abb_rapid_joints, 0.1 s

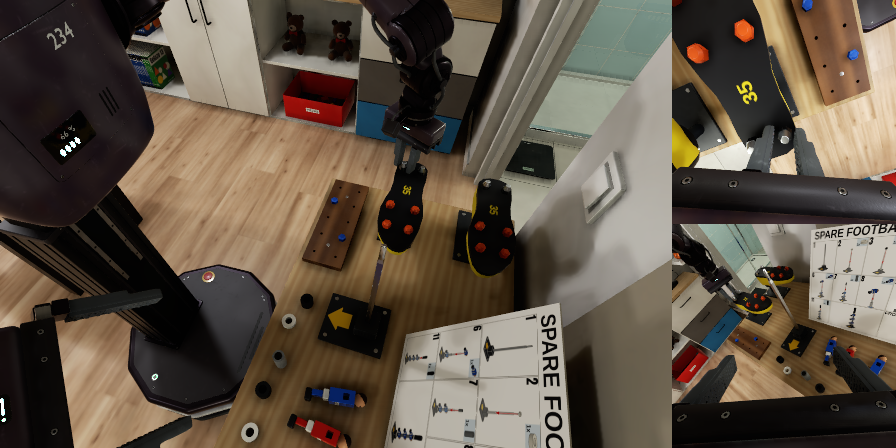R joints -38 56 67 144 -71 22 -80, 370 -240 335, 53 64 -56, 56 -76 -32, 110. L joints 114 35 -135 82 -62 23 -165, 559 276 155, 0 0 -100, -86 50 0, 24. Torso joints 737. Base. Camera 550 -282 669, -15 57 -81, 97 25 0
T_ROB_R: MoveAbsJ [-38.0,55.9,67.4,144.3,-70.7,21.6,-79.6], vmax, fine, tool0;
T_ROB_R: g_MoveTo 110.0;
T_ROB_L: MoveAbsJ [114.0,35.3,-134.5,82.5,-62.2,23.0,-165.0], vmax, fine, tool0;
T_ROB_L: g_MoveTo 24.2;
Set_torso [737.4];
Set_base [0.0,0.0,0.0];

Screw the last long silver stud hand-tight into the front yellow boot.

T_ROB_R: MoveAbsJ [-38.0,56.0,67.2,144.2,-70.6,21.5,-79.6], vmax, fine, tool0;
T_ROB_L: MoveAbsJ [113.0,35.8,-133.2,82.3,-63.0,22.0,-159.0], vmax, fine, tool0;
T_ROB_L: g_MoveTo 29.2;
